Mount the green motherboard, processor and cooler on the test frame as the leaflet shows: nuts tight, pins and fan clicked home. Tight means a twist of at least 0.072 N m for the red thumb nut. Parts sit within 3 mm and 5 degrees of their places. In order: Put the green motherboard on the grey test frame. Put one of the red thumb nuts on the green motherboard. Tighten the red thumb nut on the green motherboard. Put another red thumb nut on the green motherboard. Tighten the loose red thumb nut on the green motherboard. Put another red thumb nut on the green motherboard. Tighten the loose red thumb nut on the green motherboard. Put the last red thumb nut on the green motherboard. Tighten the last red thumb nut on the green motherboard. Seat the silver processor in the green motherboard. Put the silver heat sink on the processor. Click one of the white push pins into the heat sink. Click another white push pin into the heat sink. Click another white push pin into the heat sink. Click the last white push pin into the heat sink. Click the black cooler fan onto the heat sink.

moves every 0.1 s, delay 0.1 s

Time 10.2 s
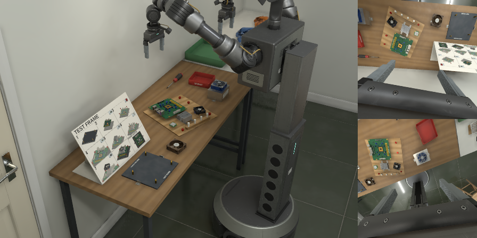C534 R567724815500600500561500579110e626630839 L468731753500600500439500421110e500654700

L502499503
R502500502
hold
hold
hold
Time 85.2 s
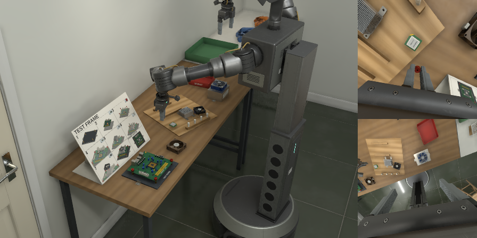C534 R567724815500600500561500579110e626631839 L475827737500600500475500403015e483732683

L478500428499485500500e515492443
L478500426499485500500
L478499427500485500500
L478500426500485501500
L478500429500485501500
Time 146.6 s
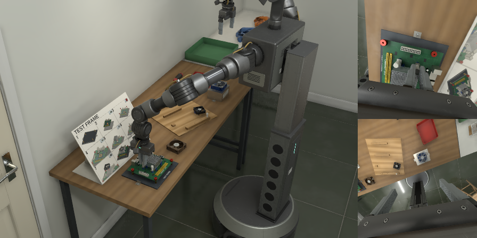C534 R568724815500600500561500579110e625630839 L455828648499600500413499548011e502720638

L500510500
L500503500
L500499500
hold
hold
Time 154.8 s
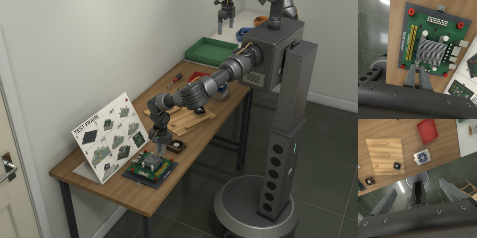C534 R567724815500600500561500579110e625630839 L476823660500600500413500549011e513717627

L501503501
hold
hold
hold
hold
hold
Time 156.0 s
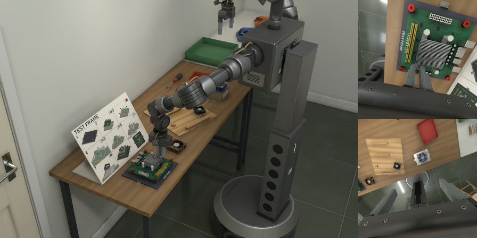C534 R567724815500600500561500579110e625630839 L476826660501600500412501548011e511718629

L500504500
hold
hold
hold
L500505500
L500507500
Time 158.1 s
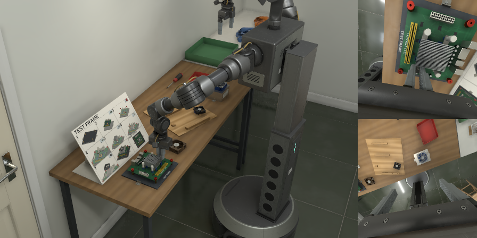C534 R567724815500600500561500579110e626630839 L476829660500600500412500548011e510718630

hold
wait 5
L501499500500500500511
hold
hold
hold
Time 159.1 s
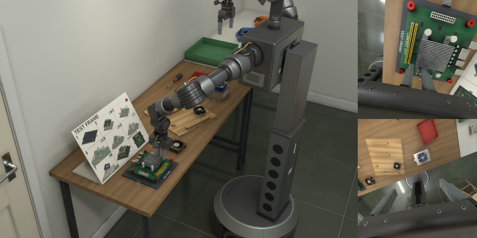C534 R567724815500600500561500579110e625630839 L477829660500600500412500548022e510718629

L500498501
L500488502500501500500
L501479505500505500500
L506477515500514500500
L512483527500524500540
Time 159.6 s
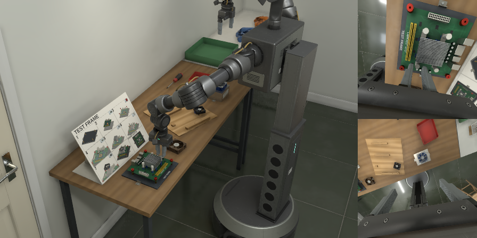C534 R567724815500600500561500579110e625630839 L477824661500600500414500552022e512718628

L518491542500537500540
L521497552500546500540
L524500557500551500538
L524500557500552500500
L526500558500553499500e466502538
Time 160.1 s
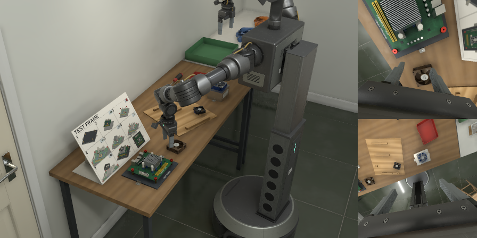C534 R567724815500600500561500579110e625630839 L488821686500600500475500597074e503718637

L526500557500552499500e465503545
L525499558500552500500e465504551
L525500558500553500500e466505555
L525500558501552499500e470505563
L525500558500553499500
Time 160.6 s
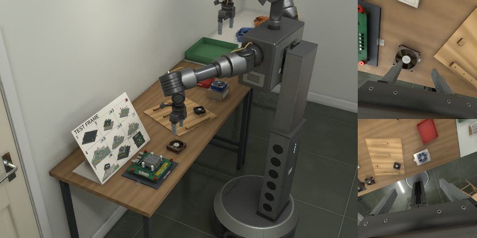C534 R567724815500600500561500579110e625630839 L501821713500600500560500580074e487720663

L525499558500552500500
L525500558501552500500
L525500558501552499500e489505574
L525500558500552499500e494503577
L525499558500553500500e500502578
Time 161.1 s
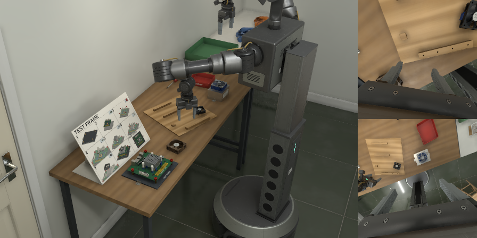C534 R567724815500600500561500579110e625630839 L512821738500600500599500514074e481723690

L525499558501552500500e505502571
L525500558501552500500e510502568
L525500557500552500500e514501566
L524500555500551500500e518498563
L523502552500547500500
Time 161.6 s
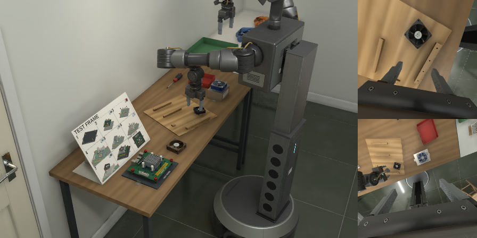C534 R567724815500600500561500579110e625630839 L526821768500600500568500426074e486724732

L518512541501538500500
L513522530501528500500
L506527515501515500500
L502524505
L500515500
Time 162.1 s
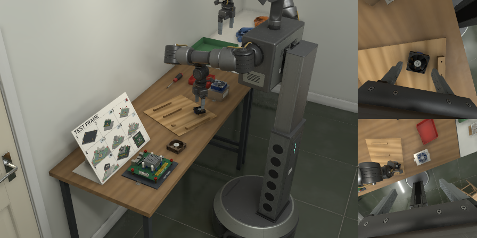C534 R567724815500600500561500579110e625630839 L532830781500600500533500405074e493730745

hold
L500500500500500500500
hold
hold
L500504499
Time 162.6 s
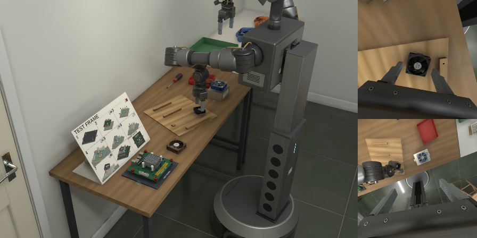C534 R567724815500600500561500579110e625630839 L532831781500600500533500405074e494731745

L500510499
L501515499
L501515500
L500512500
L500506500
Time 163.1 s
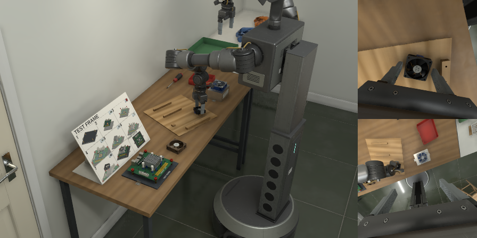C534 R567724815500600500561500579110e625630839 L532837781500600500533500406074e494735745

hold
L500500500500500500478
hold
hold
hold
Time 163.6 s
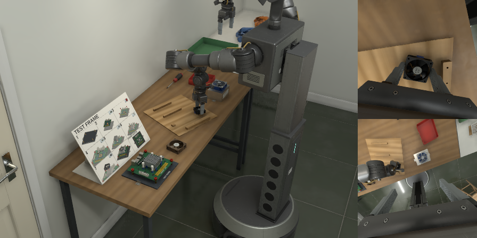C534 R567724815500600500561500579110e625630839 L532838781500600500533500405059e495736745

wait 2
L500488500
L500476499500499500490
L497459494500494500500
L493452485499487500500
L485457469499474500500
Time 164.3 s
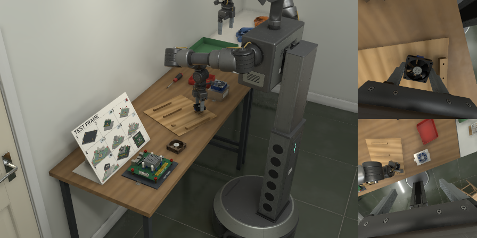C534 R567724815500600500561500579110e625630839 L531827780500600501537500407059e491726742

L478473455499462500500e478479453
L472488444500452499500e478490437
L470496440500449499500e481496429
L470500438500447500500e486500425
L470500438499447500500e491497422
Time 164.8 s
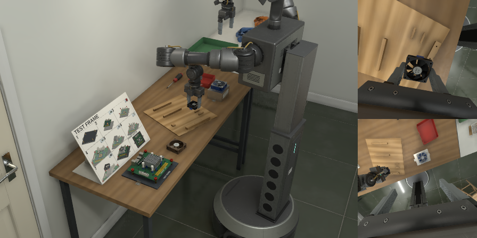C534 R567724815500600500561500579110e625630840 L521817760501600500583500445059e483721721

L470500439500447500500e499496421
L471500439500447500500
L471500438499447500500
L470500439499447500500
L469500439499447500500
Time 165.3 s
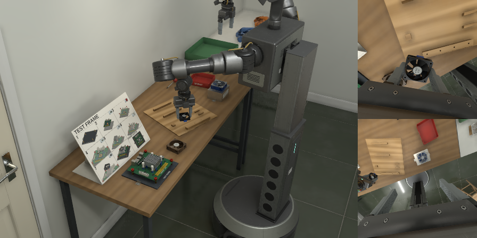C534 R567724815500600500561500579110e625630840 L506817730501600500595499530059e482719682

L469500439500447500500
L470499439500448501500
L471500439500448501500
L470500439499447500500
L470500440499447500500
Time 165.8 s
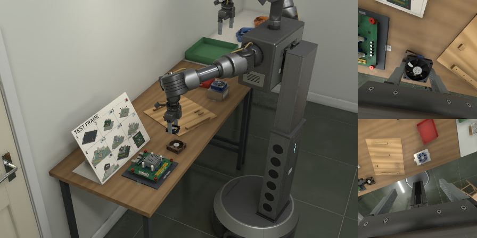C534 R567724815500600500561500579110e625630839 L490817701500600501537499593059e495718648

L470500439499447500500
L470500439500447501500
L470500440500448501500
L471499442499450500500
L475500449499456500500
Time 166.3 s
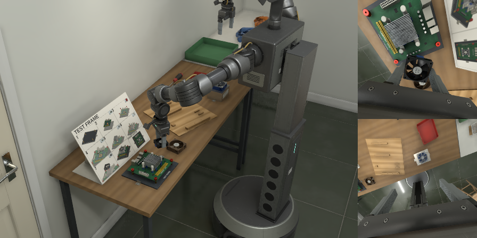C534 R567724815500600500561500579110e625630839 L475817672500600501450499587059e509717631

L479501458499463500500
L486507473499476501500
L493512486500487501500
L498512495
L499507499500499500500
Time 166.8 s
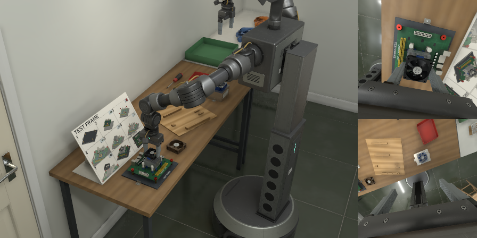C534 R567724815500600500561500579110e625630839 L466820654500600500413500549059e511717629

L500503500
hold
hold
hold
L501501501
L501503501
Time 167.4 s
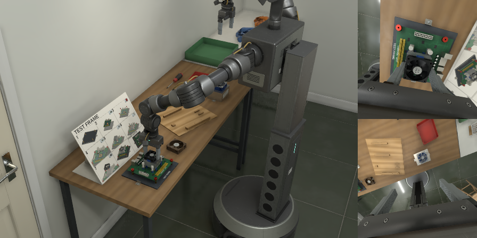C534 R567724815500600500561500579110e625630839 L465822654500600500413500549059e510718630

L501504501
L500505500
L500505500
L500505500
hold
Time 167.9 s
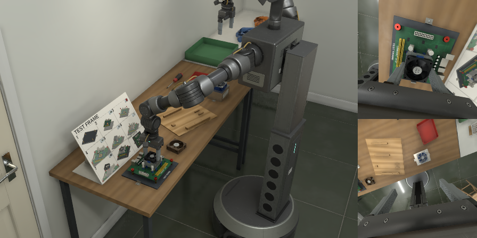C534 R567724815500600500561500579110e625630839 L466824654500600500413500549059e509718631

L500502500
hold
L500500500
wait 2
L500503500
L500506500
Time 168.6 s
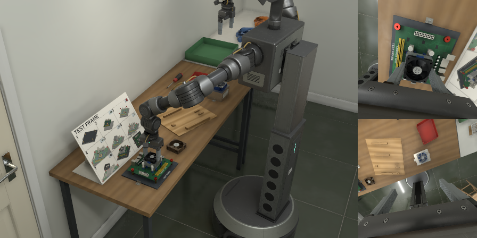C534 R567724815500600500561500579110e625630839 L466825654500600500413500549059e509718631

L500508500
L500511500
L500514500
L500516500
L500516501
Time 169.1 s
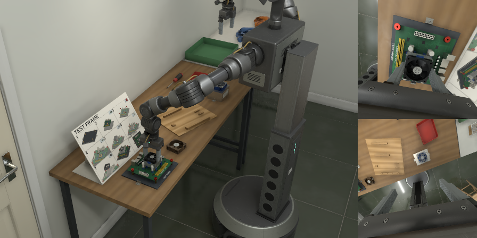C534 R568724815500600500561500579110e625630839 L466825654500600500412500548059e508719632

L500514501
L500507500
L500500500
L500499500
L500498501
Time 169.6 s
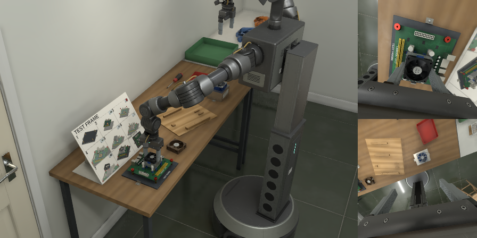C534 R567724815500600500561500579110e625631839 L466825654500600500413500548059e509719631

hold
hold
hold
L500499500500500500500
hold
hold
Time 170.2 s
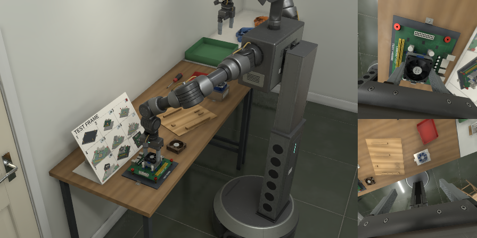C534 R567724815500600500561500579110e626630839 L465825654500600500413500549059e509718631

hold
L500499500500500500516
hold
hold
hold
L501500500
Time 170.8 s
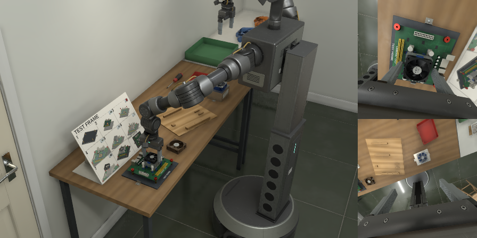C534 R567724815500600500561500579110e625630839 L465825654500600500413500549075e509718631

hold
L501497500
L501487500
L500474501
L500461501
L500458501
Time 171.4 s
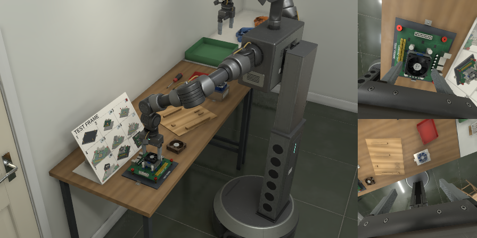C534 R567724815500600500561500579110e625630839 L465818654500600500413500549075e511717629

L501464500
L501477500
L500489500
hold
hold
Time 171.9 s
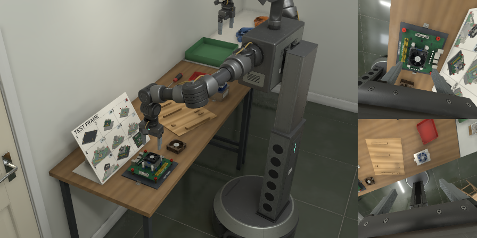C534 R567724815500600500561500579110e625630839 L466806654500600500413500549075e514715626

hold
hold
hold
hold
hold
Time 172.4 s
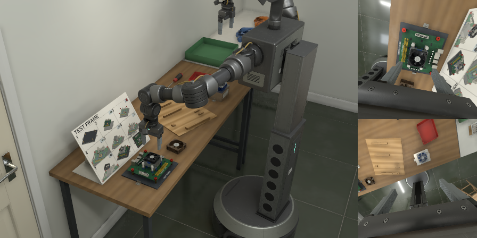C534 R567724815500600500561500579110e625630839 L466806654500600500413500549075e514715626

hold
hold
hold
hold
hold
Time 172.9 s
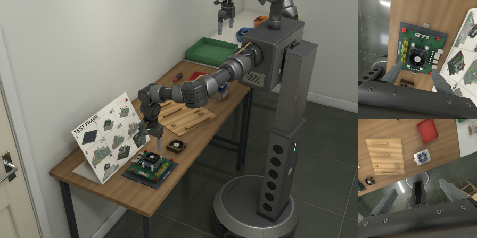C534 R567724815500600500561500579110e625630839 L466806654500600500413500549075e514715626

done
